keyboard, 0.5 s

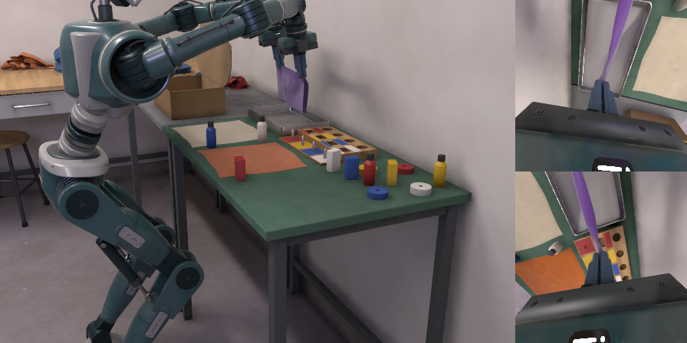R 134 319 1775, 14 99 6, 94 -15 31, 2. L 73 317 1954, 16 99 6, -93 17 -32, 2. Base. Camera 1305, 0 34 94, 100 1 0

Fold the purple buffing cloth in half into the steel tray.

R> d21 f18 w40 i2 q1 l7 x2 L> d17 f18 w39 i3 q2 l6 x2
